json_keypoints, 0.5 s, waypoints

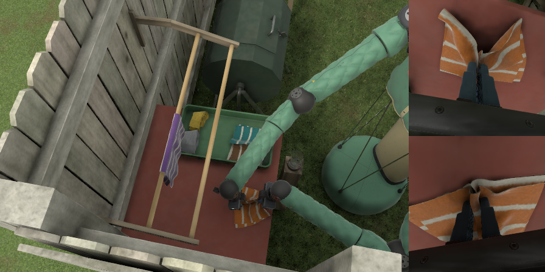R 923 187 16, -21 9 -97, -33 -94 -1, 12. L 830 212 83, 31 -14 -94, 38 92 -1, 4. Base. Camera 1044 626 1820, -2 -42 -91, -97 21 -8
{"right": {"points": [947.9, 176.1, 133.3, 927.8, 201.6, 16.6, 917.4, 171.5, 16.2]}, "left": {"points": [792.8, 228.6, 196.2, 835.0, 223.3, 83.4, 825.8, 201.0, 83.6]}, "base": [0.0, 0.0, 0.000]}

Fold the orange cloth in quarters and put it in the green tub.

{"right": {"points": [948.0, 176.0, 131.4, 926.4, 197.9, 14.7, 918.3, 174.6, 14.4]}, "left": {"points": [792.4, 228.7, 196.8, 833.9, 221.4, 84.0, 826.3, 202.9, 84.1]}, "base": [0.1, -0.1, 0.000]}
